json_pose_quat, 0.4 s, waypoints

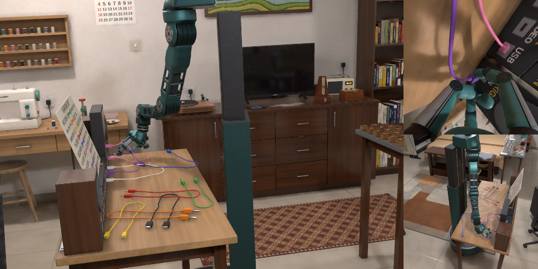R 458 -332 32, 73 18 -66, 65 14 75, 23, tips 0 30 105, 13 8 150, -12 7 149. Base. Camera -65 1838 628, 5 -97 -23, -100 -4 -5
{"arm": {"position": [0.458, -0.332, 0.032], "rotation": [0.251, 0.567, 0.714, 0.326], "gripper": 0.023, "thumb": [0.000, 0.030, 0.105], "index": [0.013, 0.008, 0.150], "middle": [-0.012, 0.007, 0.149]}, "base": [0.000, 0.000, 0.000]}

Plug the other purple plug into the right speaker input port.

{"arm": {"position": [0.469, -0.334, 0.036], "rotation": [0.261, 0.557, 0.717, 0.327], "gripper": 0.008, "thumb": [0.000, 0.030, 0.106], "index": [-0.004, -0.002, 0.139], "middle": [0.005, -0.003, 0.138]}}
